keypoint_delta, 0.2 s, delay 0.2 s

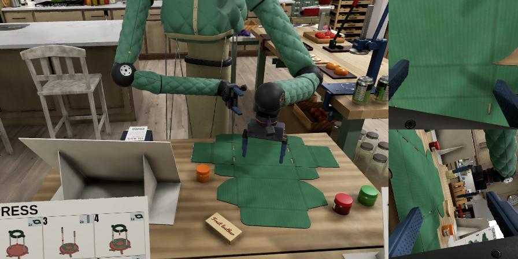R 199 553 1211, 29 0 -96, 0 -100 0, 83. L 219 558 803, -1 100 -6, -94 1 34, 110. Base. Camera 1449, -1 49 87, 100 2 0

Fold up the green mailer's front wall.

R499603501500460500499540501 L511534411489493432501493476 B500500500
